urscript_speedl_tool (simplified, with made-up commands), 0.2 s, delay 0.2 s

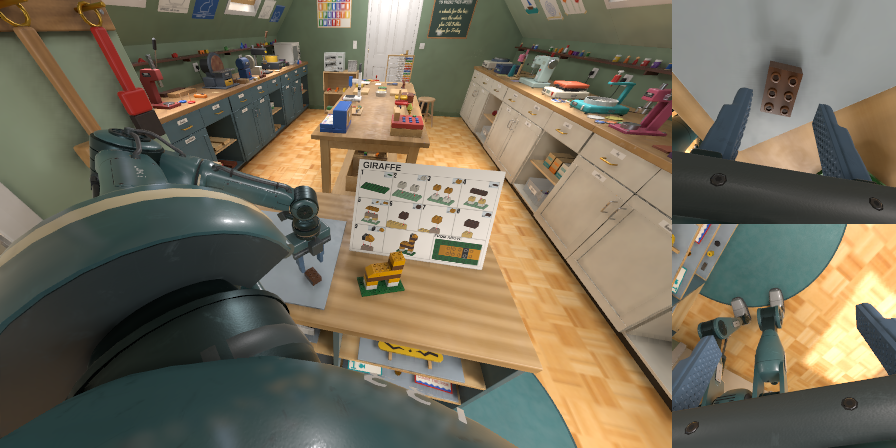R 438 259 -65, 0 100 0, 64 0 -77, 110. L -70 501 405, 0 100 0, 79 -1 62, 50. Base. Head 50 41. Camera 575, 0 66 75, 100 0 0

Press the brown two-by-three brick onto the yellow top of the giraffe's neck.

right: speedl(in_tool([0.000, 0.000, 0.000, 0.00, 0.00, 0.00]), a=5)
right: rq_move(0)
left: speedl(in_tool([0.001, -0.002, 0.000, 0.00, 0.00, 0.00]), a=5)
left: rq_move(138)
set_base([0.000, 0.000, 0.00])
set_head([0.00, 0.00])
